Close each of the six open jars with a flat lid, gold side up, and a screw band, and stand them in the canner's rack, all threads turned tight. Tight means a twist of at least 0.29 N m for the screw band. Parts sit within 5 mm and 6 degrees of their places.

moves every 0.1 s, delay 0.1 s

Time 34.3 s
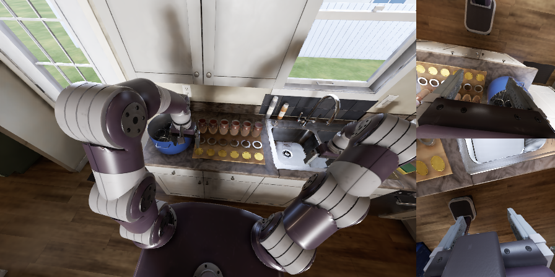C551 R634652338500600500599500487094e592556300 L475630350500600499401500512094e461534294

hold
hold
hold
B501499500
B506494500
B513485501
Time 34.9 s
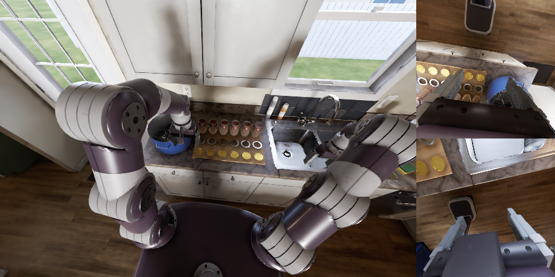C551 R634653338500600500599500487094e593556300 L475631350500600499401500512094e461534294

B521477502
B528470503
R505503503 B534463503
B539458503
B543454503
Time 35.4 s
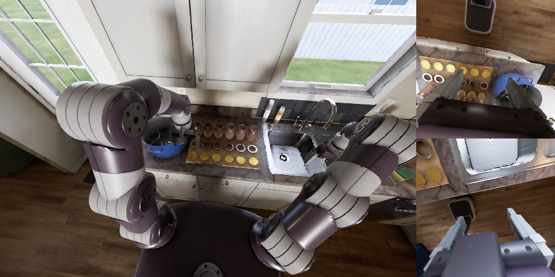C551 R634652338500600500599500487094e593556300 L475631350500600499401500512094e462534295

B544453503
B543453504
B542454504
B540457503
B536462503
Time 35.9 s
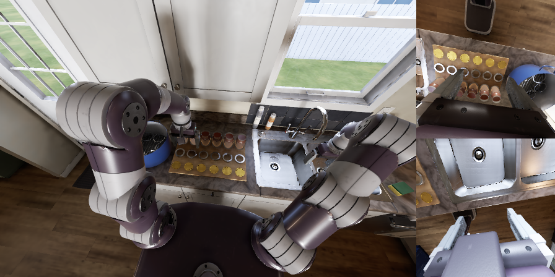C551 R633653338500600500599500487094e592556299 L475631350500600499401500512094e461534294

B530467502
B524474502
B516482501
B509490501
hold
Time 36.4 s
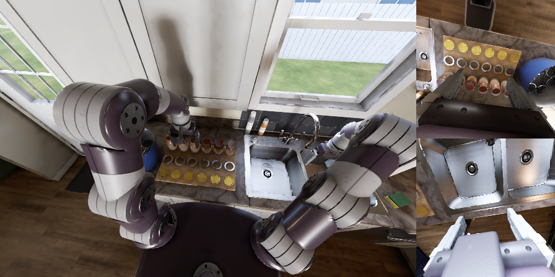C551 R632653337500600500599500487094e590555298 L474631349500600499401500512094e459534292

hold
hold
hold
hold
hold
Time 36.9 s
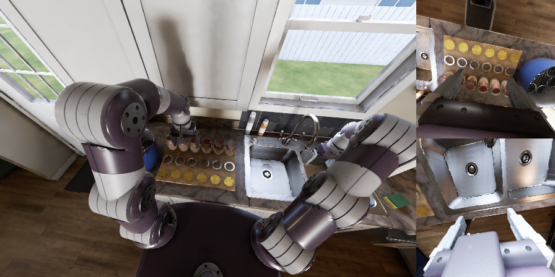C551 R634652338500600500599500487094e593556300 L475631350500600499401500512094e462534295

hold
hold
hold
hold
hold
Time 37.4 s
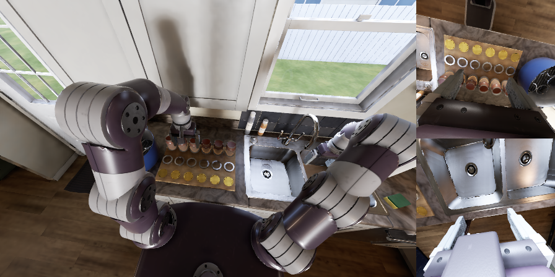C551 R633653338500600500599500487094e592556299 L475631350500600499401500512094e461534294

hold
hold
R501507505503502497500
R502517513508504493500
R503526521513506489500
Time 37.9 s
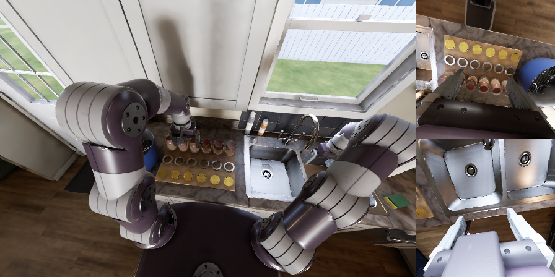C551 R634654339502600502599499486094e592556300 L475631350500600499401500512094e461534294

R505531528516509486500
R505532532519509486500
R503528531520508487500
R500520525517506489500e502513515 Le500501500
R495512521515503493500e500512512
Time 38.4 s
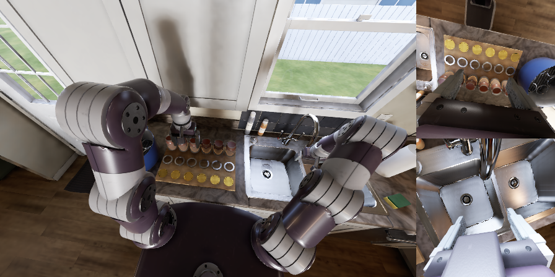C551 R637671354526593528594484469094e593564306 L475631350500600499401500512094e461534294

R493509518513501495500e500511509
R492510518512500496500e501513509
R487512524515497495500
R476516533519492495500
R464517536520487496500
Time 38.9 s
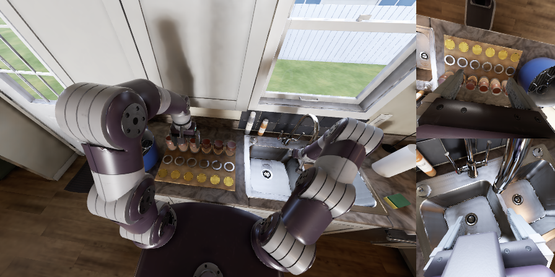C551 R634678366535580549591483463094e593571313 L475631350500600499401500512094e461535294

R456515534519483498500
R449513529518480500500
R444511523516478501500
R441510517514477502500
R440510512512476503500
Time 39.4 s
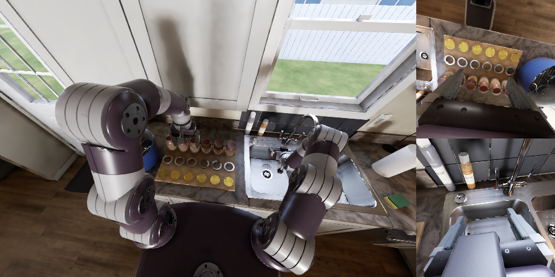C551 R610687383516557580599488488094e591587322 L475631350500600499401500512094e461534294

R439510506510477504500
R439509502510477505500
R438509497510476506500
R439508492509477507500
R440508487508477507500
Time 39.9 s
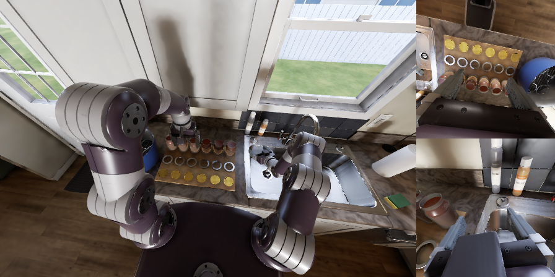C551 R578693387476541588596494529094e587602327 L475631350500600499401500512094e461535294

R445507484507478507500
R456505484505482506500
R470503487504488505500
R484501492502493503500
R494500496
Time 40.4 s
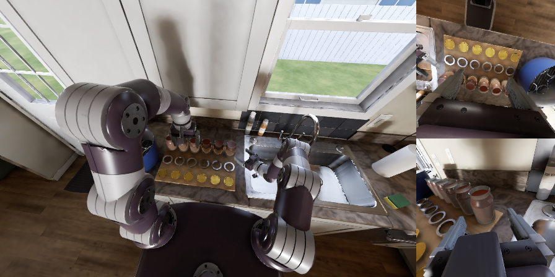C551 R553696381444527578581500559094e583613329 L475631350500600499401500512094e461535294

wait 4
R499499499
hold
R499498499
hold
hold
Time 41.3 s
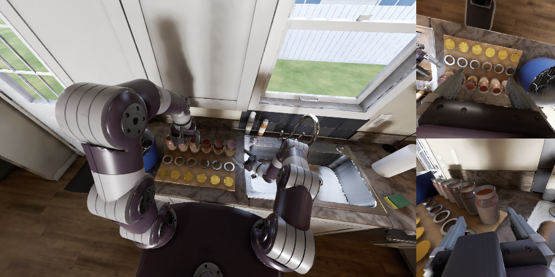C551 R551697380441526577579500561094e583614329 L475631350500600499401500512094e461535294

R494503507
R489507515
R485509520
R484508521
R485505519501500500500
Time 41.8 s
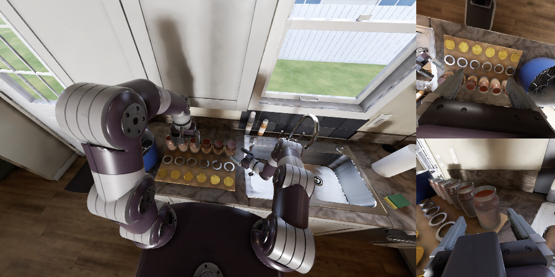C551 R547699386441526576579500561094e578617331 L475631350500600499401500512094e461535294

R487503515
R489501512
R491500510
R495499506
hold
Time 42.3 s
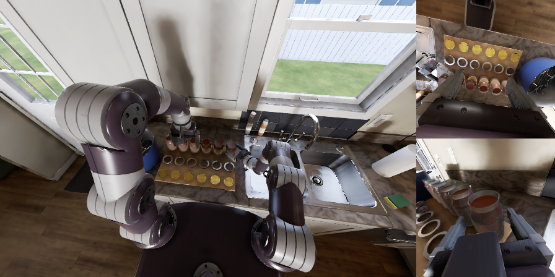C551 R540701395441525577579500561094e571621334 L475631350500600499401500512094e461534294

hold
hold
hold
R499499499500500500460
R499499499500500500460
R500499499500500500460
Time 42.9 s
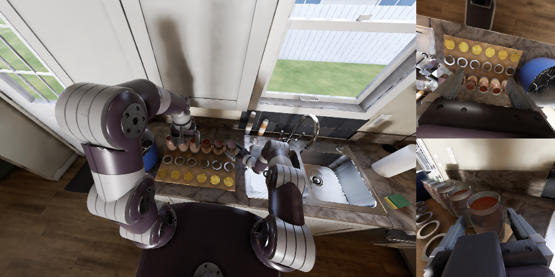C551 R540701395441525577579500561079e570621334 L475631350500600499401500512094e461534294

R499499499500500500490
R499498498500500499490
R499490498500500499490
R501481496 L500501498
R506478487 L506508497500497500500
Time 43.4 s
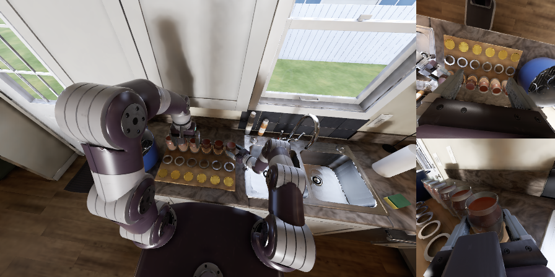C551 R540699394441527576579500561075e570619334 L475631349500600499401500512094e461534293

R512482474 L515517495500494500496
R516490465 L525529493501491500500
R518494462e526498493 L532538493501489500497
R518497461 L535543493501487500500
R517497461 L536545493501486499497
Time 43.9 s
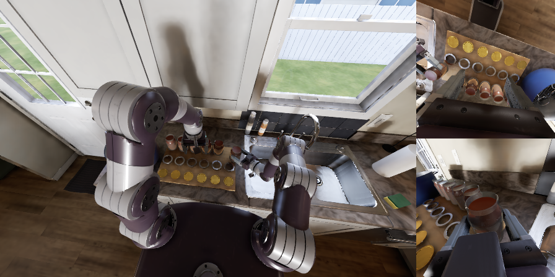C551 R547694378441527576579500561075e579610331 L487645347499600499400499497088e467538300

R517497461 L536545492501486499500
R516497460 L536544491501486499500
R517497460 L536544491500486498500
R517497460 L536545491500486498495
R516497460501500501500 L536546492501486499500
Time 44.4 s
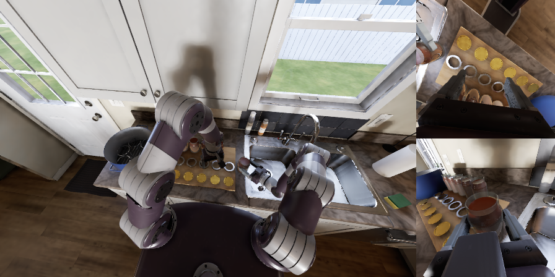C551 R557694357441527576579500561075e595611321 L507670344499600499405499470080e484551313

R515497463 L535545492501486499500
R512498469 L533545493501487498500
R508498478 L531545493501488498496
R503497488 L528544494500489498500
L525541495500490499500
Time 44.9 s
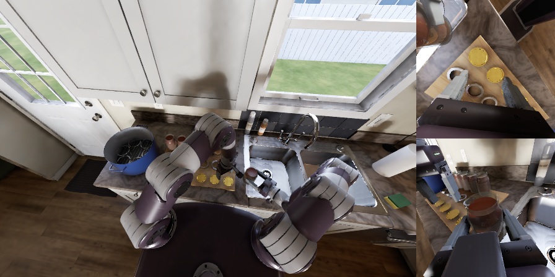C551 R564694341441527576579500561075e610612306 L525696340499600500415499448076e502572319

L519532496501493499500
L513522497501496498500
L506511497
R499498498502500501500 L501502498500499499500
hold
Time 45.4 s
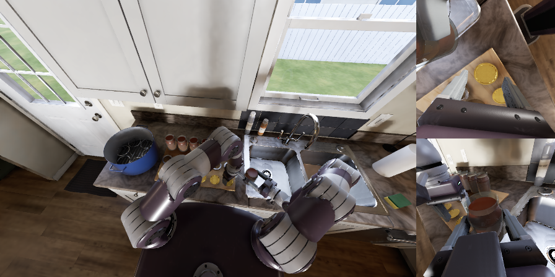C551 R564694341441526576579500561075e610612305 L532709338500600500420500440076e510587320

hold
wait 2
R499497499 L498499499
L498498498
hold
hold
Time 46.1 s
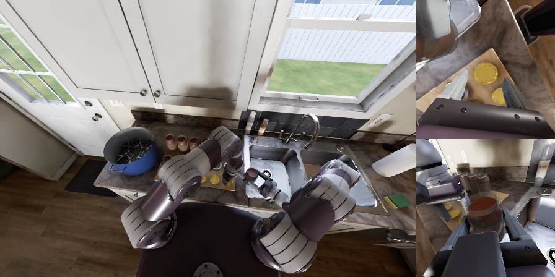C551 R564694341441525577579500561075e611613304 L532709338500600499420500439076e510587320

hold
L497506499
L496512500
L497515500
L498514499
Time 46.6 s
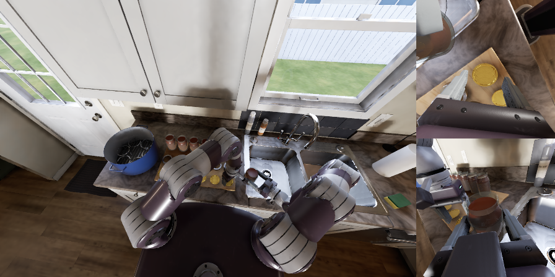C551 R564694341441525577579500561075e611613305 L532712339500600499420500439076e511590321

L498511498501500500500
L499506499501500500495
L499503499
L499500499500500500479
hold
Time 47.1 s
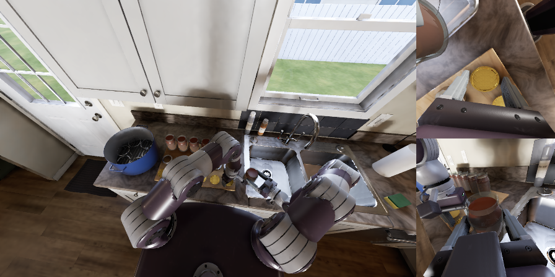C551 R564694341441525577579500561075e611613305 L532717339500600500420500439061e511594321

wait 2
L499497499
L499489499
L498479499500499500500
L498467498500494500500
L498457499500489500500
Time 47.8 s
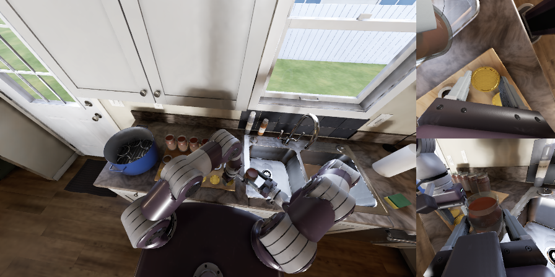C551 R564694341441525577579500561075e611613304 L532712339500600500421500439061e511590320

L498453499500485500500
L500451499500483500500
L506451499499480500500
L514456499499477501500
L527470500499475501500
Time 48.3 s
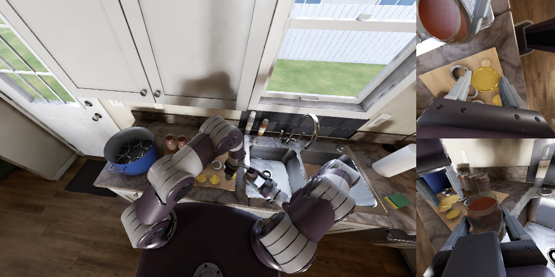C551 R564694341441525577579500561075e611613305 L533687339501600500441501419061e505570315

L537485501500476500500
L533495500500482499500
L523498500500488499500
L511499499
hold
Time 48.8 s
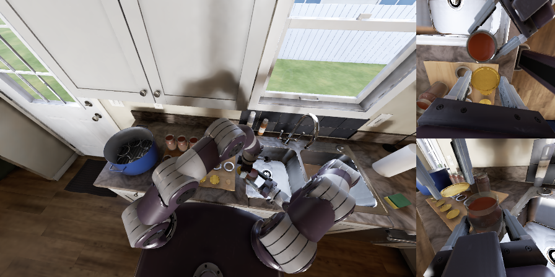C551 R564694341441525577579500561075e610613305 L548679339499600499475499403061e509571311

hold
L498499499
L500499499
L509499500
L519500500501499500500
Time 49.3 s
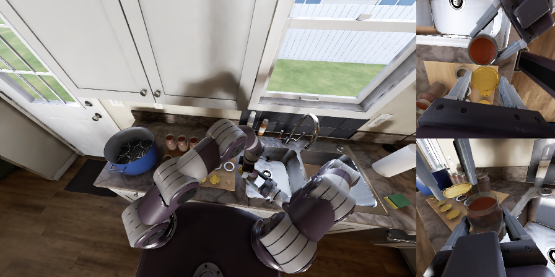C551 R564694341441525577579500561075e611613305 L550679339500600500476500403061e510571311

L525500500
L527500500
L519503500
L510505500
L503505499
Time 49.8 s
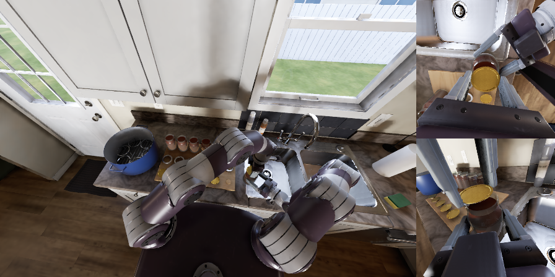C551 R564694341441525577579500561075e610613305 L562680340499600500477500403061e516579310

L500504499
hold
L499500499500500500514
hold
L498499498
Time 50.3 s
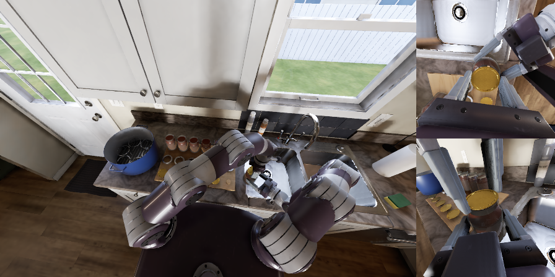C551 R564694341441525577579500561075e610613305 L564682340500600500477500403067e517581311

hold
L497497499
L494492502500499500500
L489487507500497500500
L478490517500493500503
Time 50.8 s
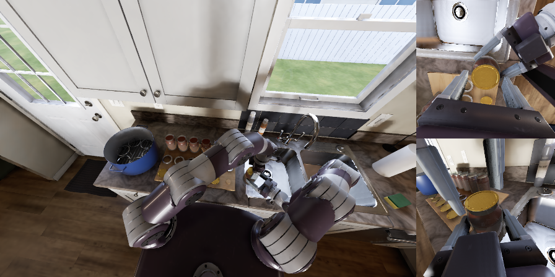C551 R564694341441525577579500561075e610613305 L562681340500600500478500403075e516580311

L467497527500490500504
L462500531500489500500
L460501532500488500500
L462508530500487500500
L466518526501488500500
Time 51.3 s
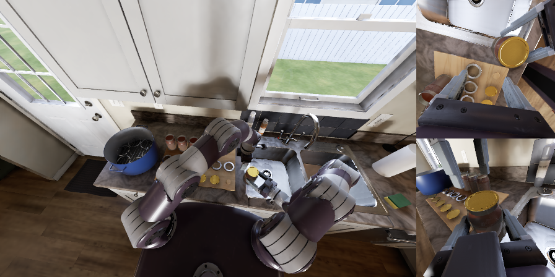C551 R564694341441525577579500561075e611613304 L547679355500600500495500400079e507576319

L477532518501490500500
L487543510501492500503
L492547504501493500500
L495545501501494500500
L497534501500496500500
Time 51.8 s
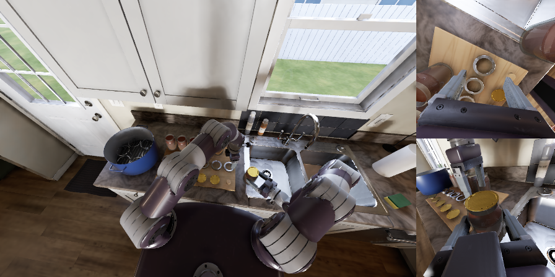C551 R564694340441525577579500561075e611613304 L536698364500600500514500401082e504589328

L498523500500498500500
L498511499501499499500
hold
L499499499
hold
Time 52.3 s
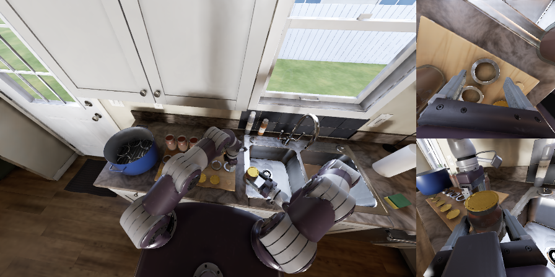C551 R564694340441525577579500561075e611613304 L535709364500600500518500402082e505598330

L500500499
L501506499
L501513499
L501517499
L500517499
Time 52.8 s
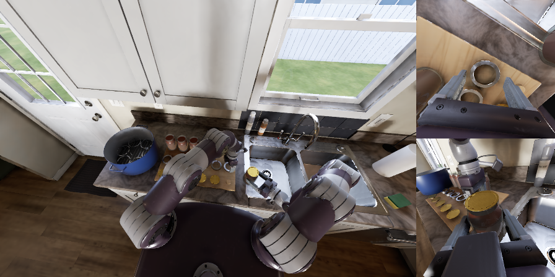C551 R564694341441525577579500561075e611613304 L535712365500600500518500402082e506602330

L499513499
L499507499
L499503499
hold
hold
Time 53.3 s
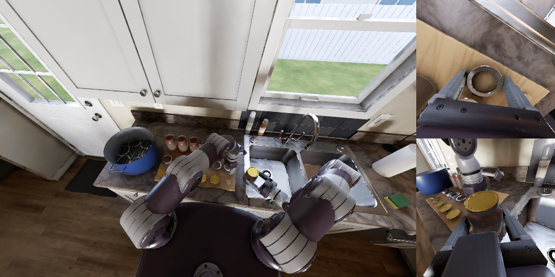C551 R564694340441525577579500561075e611613304 L536719365500600500518500402082e506608331

L498499499500500500495
hold
hold
L499498498500500500473
hold
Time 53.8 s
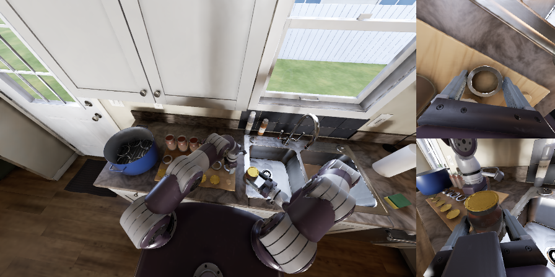C551 R564694340441525577579500561075e611613304 L536719365500600500518500402077e506608331

L499499499
hold
L498497499
L498489499
L499479499
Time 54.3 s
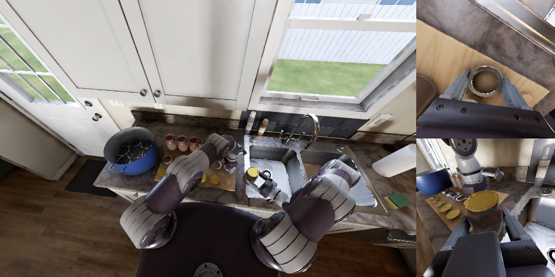C551 R564694340441525577579500561075e611613304 L536719365500600500518500402070e506608331

L499467499
L499458498
L498452498
L498449498
L500449497
